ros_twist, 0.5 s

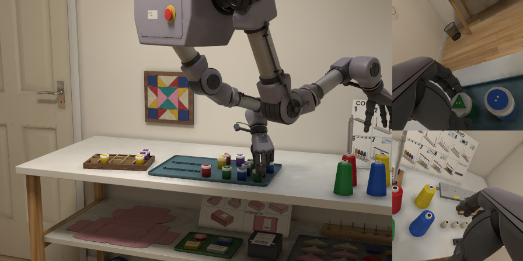R 575 -267 262, 0 0 -100, 100 0 0, 96, tips 15 -12 123, 26 105 124, 5 106 125, -16 106 122, -40 102 103. L 441 144 48, 0 0 -100, 51 86 0, 44, tips 15 -17 124, 23 -76 125, 5 -76 125, -11 -40 66, -27 -38 59. Base. Camera -960 -1298 610, 60 78 -20, 79 -61 0

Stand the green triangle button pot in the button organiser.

right_twist: {linear: {x: 0.000, y: 0.000, z: 0.000}, angular: {x: 0.00, y: 0.00, z: 0.00}}
right_gripper: {position: 0.096}
right_thumb: {thumb_x: 0.000, thumb_y: 0.000, thumb_z: 0.000}
right_index: {index_x: 0.000, index_y: 0.000, index_z: 0.000}
right_middle: {middle_x: 0.000, middle_y: 0.000, middle_z: 0.000}
right_ring: {ring_x: 0.000, ring_y: 0.000, ring_z: 0.000}
right_little: {little_x: 0.000, little_y: 0.000, little_z: 0.000}
left_twist: {linear: {x: 0.000, y: 0.000, z: 0.000}, angular: {x: 0.00, y: 0.00, z: 0.00}}
left_gripper: {position: 0.030}
left_thumb: {thumb_x: 0.000, thumb_y: -0.014, thumb_z: 0.000}
left_index: {index_x: -0.001, index_y: 0.015, index_z: 0.000}
left_middle: {middle_x: 0.000, middle_y: 0.018, middle_z: 0.000}
left_ring: {ring_x: 0.000, ring_y: 0.000, ring_z: 0.000}
left_little: {little_x: 0.000, little_y: 0.000, little_z: 0.000}
cmd_vel: {linear: {x: 0.000, y: 0.000}, angular: {z: 0.000}}
